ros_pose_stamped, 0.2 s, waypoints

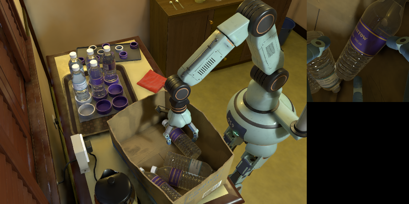R 444 53 79, -7 12 -99, -99 -17 5, 99, tips 0 -57 147, 50 30 146, -50 28 147. Base. Camera 835 645 1021, -28 -62 -73, -91 41 0
pose: {position: {x: 0.4436, y: 0.0531, z: 0.0790}, orientation: {x: -0.761, y: 0.645, z: 0.063, w: 0.024}}
gripper: {position: 0.0991}
thumb: {thumb_x: 0.0000, thumb_y: -0.0571, thumb_z: 0.1467}
index: {index_x: 0.0498, index_y: 0.0301, index_z: 0.1464}
middle: {middle_x: -0.0498, middle_y: 0.0285, middle_z: 0.1468}
base: {forward: 0.0000, left: 0.0000, turn_left: 0.000}

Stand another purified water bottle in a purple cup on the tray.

pose: {position: {x: 0.4693, y: 0.0579, z: 0.0738}, orientation: {x: -0.761, y: 0.646, z: 0.061, w: 0.024}}
gripper: {position: 0.0986}
thumb: {thumb_x: 0.0000, thumb_y: -0.0575, thumb_z: 0.1469}
index: {index_x: 0.0497, index_y: 0.0278, index_z: 0.1471}
middle: {middle_x: -0.0494, middle_y: 0.0288, middle_z: 0.1468}
base: {forward: 0.0000, left: -0.0001, turn_left: 0.000}
